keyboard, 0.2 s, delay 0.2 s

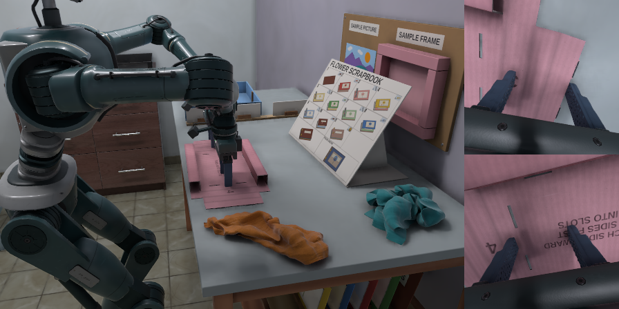R -28 489 948, 0 100 0, -17 0 98, 70. L -78 488 1215, 1 100 -4, -17 4 99, 70. Base. Camera 503, -1 41 91, 100 2 0

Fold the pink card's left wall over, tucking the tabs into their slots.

L> f8 w3 x1
